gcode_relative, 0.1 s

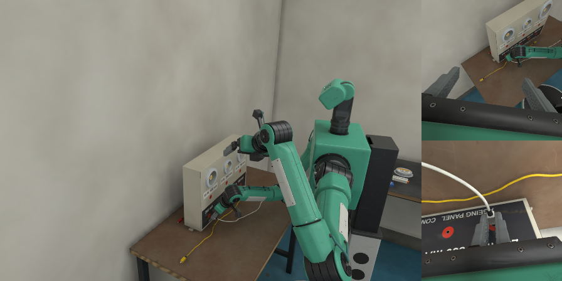R 594 27 64, 50 -12 -86, 24 97 1, 12. L 388 387 615, 56 -54 -63, -81 -54 -25, 110. Camera 206 1312 1048, 28 -88 -38, -95 -31 1

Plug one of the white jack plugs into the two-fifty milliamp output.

T1 G91 G1 X6.0 Y-1.6 Z0.2 A0.0 B0.0 C0.0 S0.0
